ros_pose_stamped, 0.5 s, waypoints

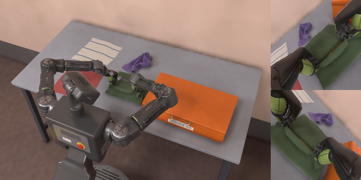R 531 -62 39, -11 1 -99, 97 23 -11, 0, tips 16 48 120, 21 61 125, 4 59 124, -12 57 122, -28 59 109. L 538 103 36, -14 -11 -98, -96 25 11, 0, tips 14 -38 124, 20 -50 125, 5 -50 126, -12 -47 122, -28 -49 110. Base. Camera -692 -670 1562, 60 30 -74, 42 -91 -2
right_pose: {position: {x: 0.5309, y: -0.0624, z: 0.0389}, orientation: {x: -0.620, y: -0.782, z: 0.030, w: 0.047}}
right_gripper: {position: 0.0000}
right_thumb: {thumb_x: 0.0159, thumb_y: 0.0477, thumb_z: 0.1205}
right_index: {index_x: 0.0208, index_y: 0.0608, index_z: 0.1251}
right_middle: {middle_x: 0.0042, middle_y: 0.0589, middle_z: 0.1235}
right_ring: {ring_x: -0.0125, ring_y: 0.0568, ring_z: 0.1218}
right_little: {little_x: -0.0281, little_y: 0.0587, little_z: 0.1090}
left_pose: {position: {x: 0.5380, y: 0.1032, z: 0.0359}, orientation: {x: 0.613, y: -0.785, z: 0.000, w: 0.090}}
left_gripper: {position: 0.0000}
left_thumb: {thumb_x: 0.0138, thumb_y: -0.0380, thumb_z: 0.1241}
left_index: {index_x: 0.0201, index_y: -0.0502, index_z: 0.1255}
left_middle: {middle_x: 0.0047, middle_y: -0.0499, middle_z: 0.1256}
left_ring: {ring_x: -0.0123, ring_y: -0.0470, ring_z: 0.1218}
left_little: {little_x: -0.0279, little_y: -0.0492, little_z: 0.1096}
base: {forward: 0.0000, left: 0.0000, turn_left: 0.000}

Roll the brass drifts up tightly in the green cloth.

right_pose: {position: {x: 0.5434, y: -0.0609, z: 0.0469}, orientation: {x: -0.620, y: -0.782, z: 0.034, w: 0.050}}
right_gripper: {position: 0.0467}
right_thumb: {thumb_x: 0.0148, thumb_y: 0.0160, thumb_z: 0.1246}
right_index: {index_x: 0.0211, index_y: 0.0774, index_z: 0.1253}
right_middle: {middle_x: 0.0041, middle_y: 0.0765, middle_z: 0.1254}
right_ring: {ring_x: -0.0125, ring_y: 0.0767, ring_z: 0.1218}
right_little: {little_x: -0.0278, little_y: 0.0794, little_z: 0.1092}
left_pose: {position: {x: 0.5505, y: 0.1046, z: 0.0439}, orientation: {x: 0.613, y: -0.784, z: -0.005, w: 0.092}}
left_gripper: {position: 0.0388}
left_thumb: {thumb_x: 0.0153, thumb_y: -0.0200, thumb_z: 0.1245}
left_index: {index_x: 0.0213, index_y: -0.0735, index_z: 0.1250}
left_middle: {middle_x: 0.0041, middle_y: -0.0725, middle_z: 0.1259}
left_ring: {ring_x: -0.0123, ring_y: -0.0701, ring_z: 0.1216}
left_little: {little_x: -0.0283, little_y: -0.0721, little_z: 0.1096}
base: {forward: 0.0001, left: -0.0001, turn_left: 0.000}
